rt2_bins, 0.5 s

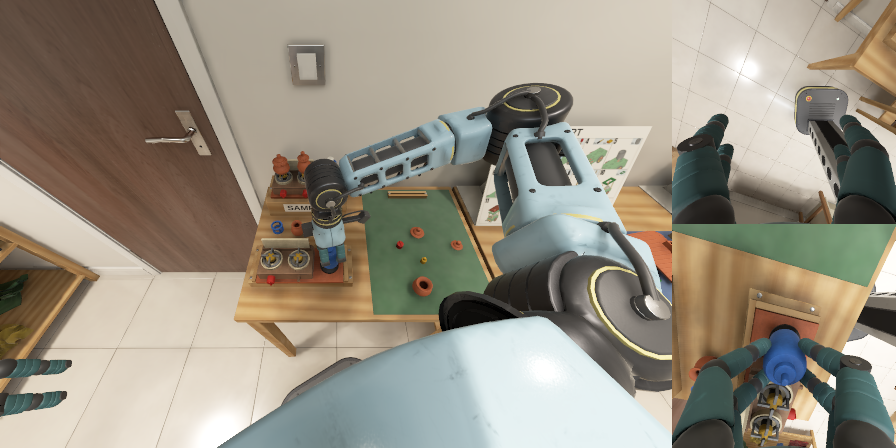R 375 -153 111, 0 -1 -100, -97 23 0, 26, tips 19 -20 131, 19 22 131, -19 22 131, -19 -20 131. L 292 330 258, 0 0 -100, 0 -100 0, 112, tips 19 66 131, 19 -66 131, -19 -66 131, -19 66 131. Base. Head -28 53. Camera 119 -34 593, 53 -29 -80, -47 -88 0

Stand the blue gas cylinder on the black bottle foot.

0 128 129 124 129 127 128 228 128 128 128 128 128 128 128 128 128 128 128 128 128 128 128 128 128 128 0 128 128 128 128 128 128 128 128 128 128 128 128 128 128 128 128 128
